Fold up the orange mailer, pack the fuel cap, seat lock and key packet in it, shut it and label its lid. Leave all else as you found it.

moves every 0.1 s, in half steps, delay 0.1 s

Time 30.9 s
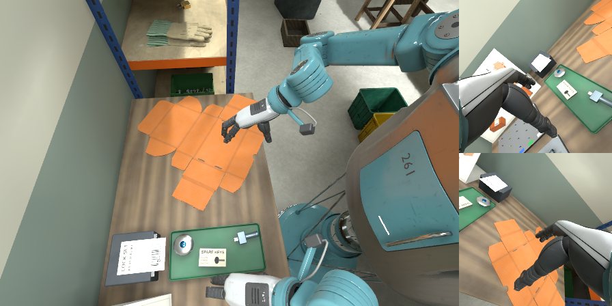C560 R515622332500600500400500502096t515488623i521606624m504606625e566599395 L509627246500600500600500498096t515512623i521394624m504394625e563605183

hold
B501497495
B505488482
B509476465
B513466450
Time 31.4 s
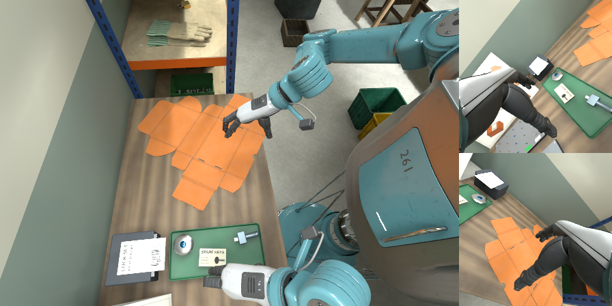C560 R515622338500600500400500506096t515488623i521606624m504606625e568599399 L507627253500600500600500494096t515512623i521394624m504394625e560605186

B515459440
B515457436
B514459439
B512464447
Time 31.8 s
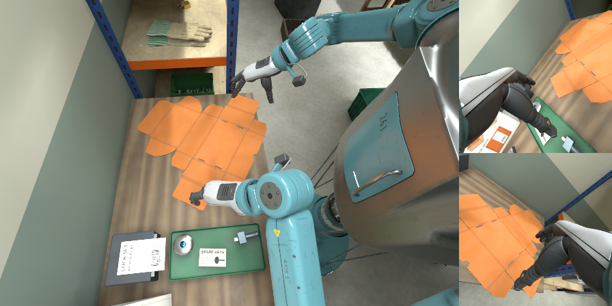C560 R520623371500600500402500522096t515488623i521606624m504606625e583599423 L498627288500600500598500478096t515512623i521394624m504394625e538605216

B510473460
B506485476
hold
hold
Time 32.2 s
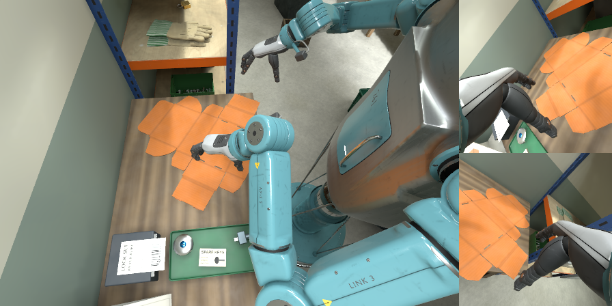C560 R528623397500600499406500534096t515488623i521606624m504606625e597599440 L495627317500600500594500466096t515512623i521394624m504394625e526605240

hold
hold
hold
hold
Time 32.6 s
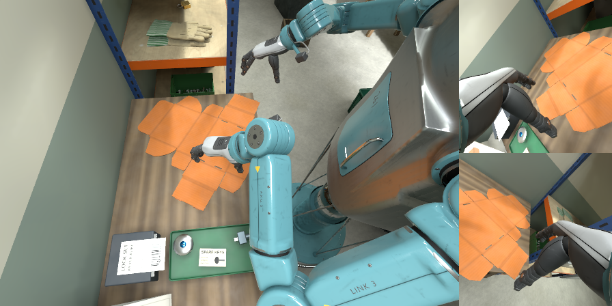C560 R528623396500600500406500534096t515488623i521606624m504606625e597599439 L495627316500600500594500466096t515512623i521394624m504394625e526605239

hold
R466518513503502506500t500504501i500496501m500496500 L460512513503502506500t500496501i500504501m500504500
R433536525504504510500t500510501i500490501m500490500 L420526526504504510500t500490501i500510501m500510500
R417544532505506511500t500511501i500488501m500488500 L399532530505506514500t500489501i500512501m500512500
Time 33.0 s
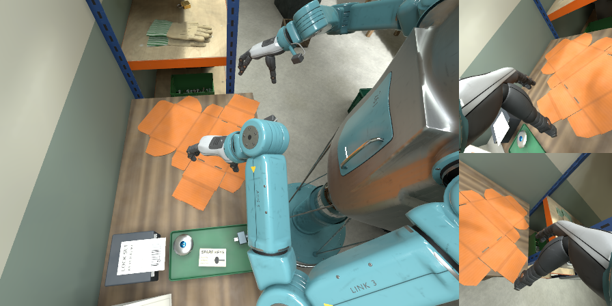C560 R523625397498600501406497535096t515490624i521603625m504604625e597599439 L490629318498600501594503465096t515510624i521397625m504396625e526605239

R414544532505506514500t500512500i500488500m500488500 L399532530505506514500t500488500i500512500m500512500
R416544530507506516500t500512500i500489500m500488500 L400532531505506514500t500488500i500511500m500512500
R417544532507506516500t500512500i500489500m500488500 L400532531508506514500t500488500i500511500m500512500
R417544532507506516500t500514500i500489500m500488500e472510477 L400532531508506514500t500493500i500510500m500512500e486496535
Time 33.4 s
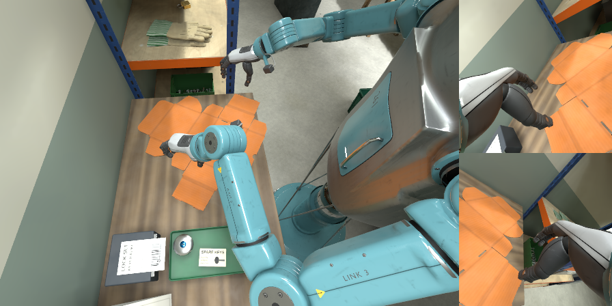C560 R505634404489599505409487539069t515505624i521588626m504589625e593603435 L469635324489599504592512462069t515495624i521412626m504411625e524605245

R421540528505504514500t500512500i500489500m500488500 L406530529505506514500t500489500i500505500m500502500
R449524518t500511500i500488500m500488500 L440518518504504510500t500499500i500501500m500501500
R480510508501502504500t500509500i500493500m500489500 L477506508i500501500m500501500
Rt500502500i500494500m500495500 Lt500488499i500510499m500508499
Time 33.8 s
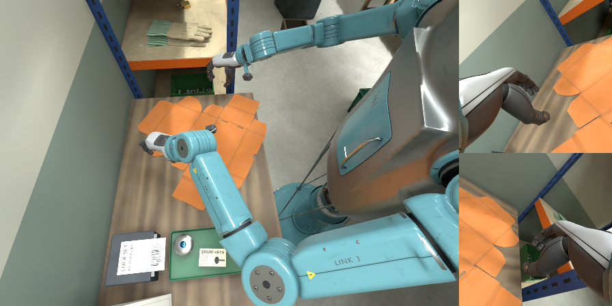C560 R492641409482598508411480540040t515519624i521574626m504574625e588605430 L453640329482598508589520459054t515487624i521419626m504417625e522605252

Rt500502500m500497500 Lt500498500i500502500m500502500
Rt500499500 Lt500492499i500505499m500503499
R500506500t500508499i500494499m500496499e504520490 L500508500t500504500i500496500m500498500e507516504
R500520500t500501500i500499500m500499500e508558470 L500522500e517548515
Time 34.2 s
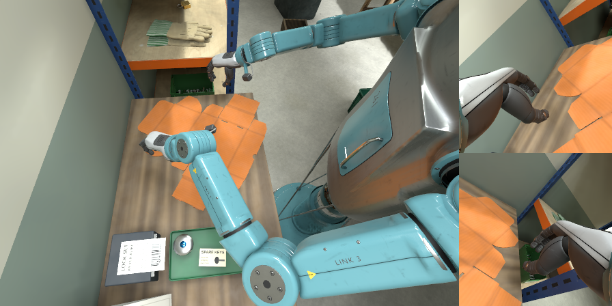C560 R492641409481598509411479541034t515521624i521570626m504570625e588605430 L453640329481598509589521459044t515481624i521424625m504422625e522605252

R500538497t500508499i500495499m500497499e510592455 L500538500e522576523
R500546500t500499500i500502500m500501500e507602449 L499546501e522586526
R499540501e504592449 L500538500e519578526
R500524500e503572451 L500522500t500501500e519560526
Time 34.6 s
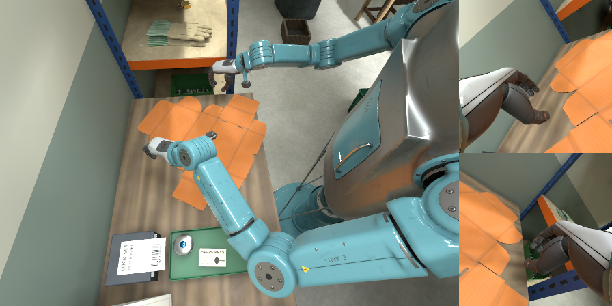C560 R492649409481598508411480541026t515526624i521567625m504568625e589621422 L453648329482598509589520459049t515485624i521421625m504420625e526618256

R501506501e503542456 L501506499e516534520
R501498501e502516476 Le511512512
Re500502492 L500498500
hold
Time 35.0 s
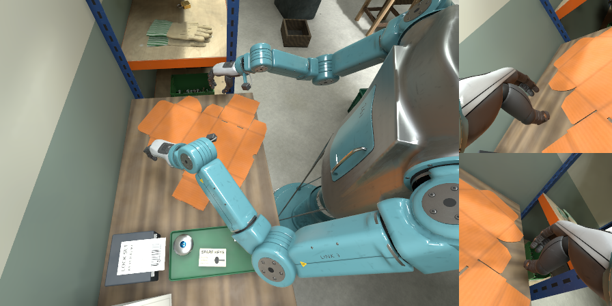C560 R492650409481598509411479541030t515524624i521569625m504569625e590631414 L453649329481598509589521459050t515485624i521421625m504420625e529626260

hold
R497524500 L498524504
R494546500 L496546507499500501500
R492558500 L496558507
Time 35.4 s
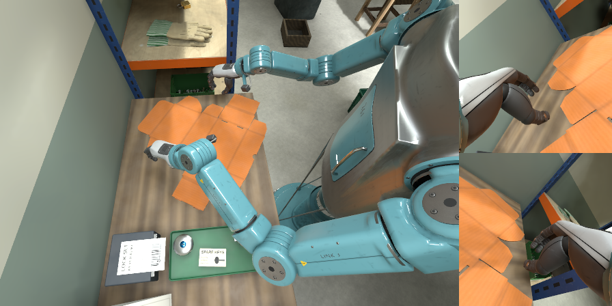C560 R492653409481598509411479541030t515524624i521569625m504569625e590631413 L453653329481598509589520459050t515485624i521421625m504420625e529626261

R492554500 L494552506
R497542500 L496542501
R500530500 L497530500
R500524500 L500524500
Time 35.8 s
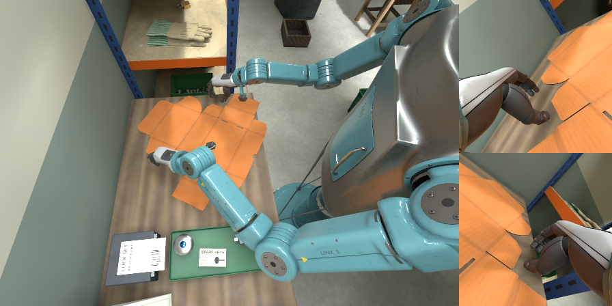C560 R490663409481598509411479541030t515524624i521569625m504569625e592633411 L451663330481598508589521459050t515485624i521421625m504420625e531628262

R500520500 L501520501
R500512500 L501514501
hold
hold
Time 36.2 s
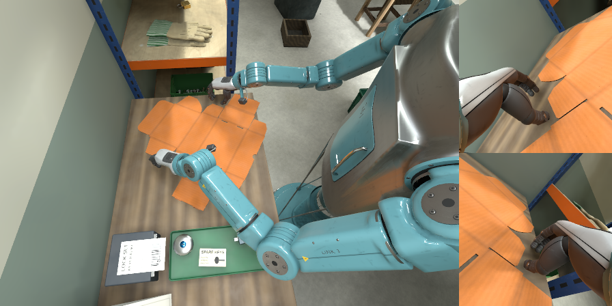C560 R490666409481598509411479541030t515524624i521569625m504569625e592634410 L452665330481598508589521459050t515485624i521421625m504420625e532629263

hold
R507504487 L513504499
R515504478t500500501 L525504501
R516504479500498500500 L527504496t501502501
R513502490t500497501 L524502494501498501500t501503501
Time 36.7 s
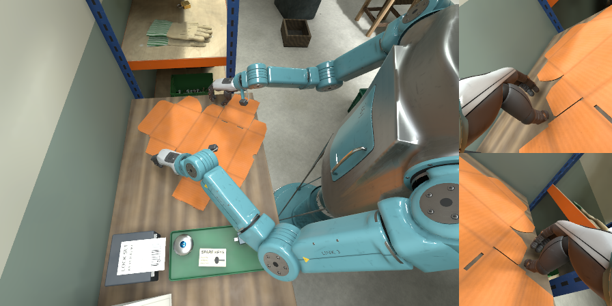C560 R492666407481598509411479541028t515526624i521569625m504569625e593635409 L454666330481598508589521459048t515484624i521421625m504420625e533630262

R513504496501496499500 L524504488500496500500
R514504495501494499500t500495501 L529504487500494500500t501504500
R517504495500494500500 L532504484500494500500t500505500
R517504495500494500500t500494501 L533504485500494500500t500506500
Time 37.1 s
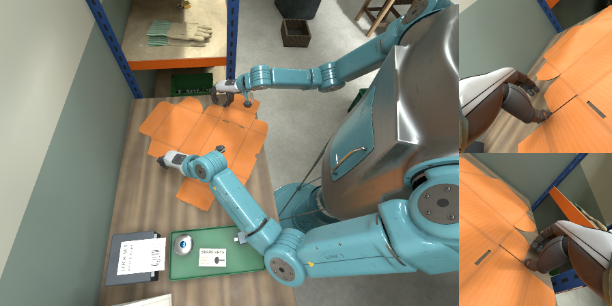C560 R494666405481598509410479538027t515527624i521569625m504569625e596635410 L459665328480598508590521461048t516483625i521421625m504420625e537633260

R517504495499494499500 L529504487499494499500
R514504495499494499500t500494501 L527504488499494499500t500506500
R513504496t500493501 L523504489500494500500
R511500497501498499500 L519500491
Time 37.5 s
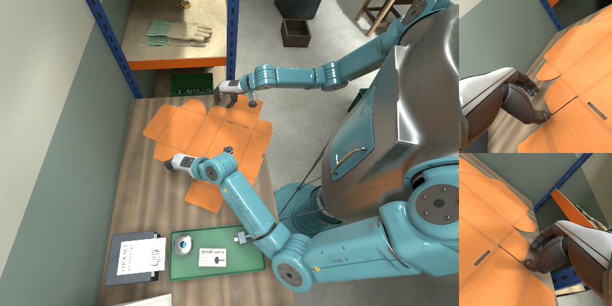C560 R497666404480598507408479534028t515526624i521569625m504569625e599636411 L465665326480598508591521465050t516485624i521421625m504420625e542635257

R507480502501498499500 L509480495499502499500
R506458500501496501500t500495500 L500460500497508500500e478484488
R525450482503490509500t500501499e522494520 L497462508497520500500t499499500
R551460457502482514500t500504499e552502520 L503480511494532497500t500497500
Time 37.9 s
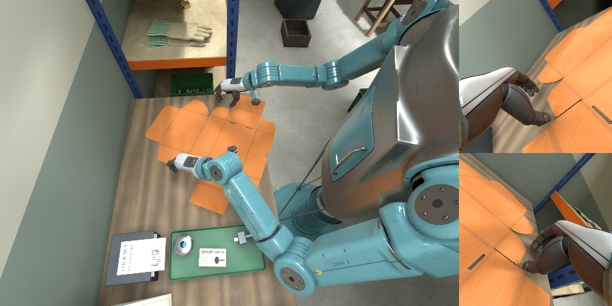C560 R499663404481598507408479533034t515521625i521569625m504569625e600635413 L467663325480598507591521465054t516489624i521421625m504420625e541635255

R571470441502478517500e576508516 L508494514492542497500
R578476434504476518500e585506511 L511500517492546497500
R580480433505474520500 L511504520492550497500
R580484433504474521500 L512504522492552497500t500499500
